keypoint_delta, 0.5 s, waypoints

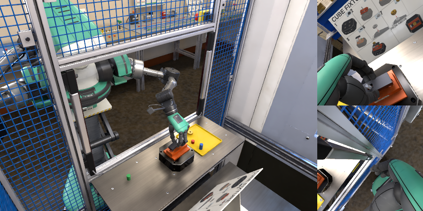R -346 443 758, 76 58 30, -29 72 -63, 96, tips 15 -12 123, 21 106 124, 4 106 125, -13 107 122, -28 104 102. L 96 708 745, 0 100 -4, -68 3 74, 20, tips 15 -28 124, 24 -64 125, 7 -64 124, -10 -43 56, -22 -42 51. Base. Camera 821, 1 56 83, 100 -2 0

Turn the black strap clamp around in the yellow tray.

R500500500 L501487501509500488488501510t502473490i497515495m499511496r500500499l501500500 B500500500
